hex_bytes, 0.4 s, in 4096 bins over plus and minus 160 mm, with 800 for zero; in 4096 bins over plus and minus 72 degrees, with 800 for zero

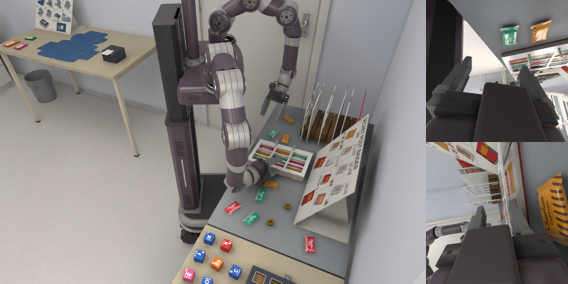R 224 959 928, 83 15 54, -7 99 -15, 48. L 234 931 1228, -39 77 -51, 60 -21 -78, 94. Base. Camera 1016, -3 66 75, 100 5 0

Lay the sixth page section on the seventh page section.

81F6E25A57FC7FC7FB7E5800800800800800800000800800800
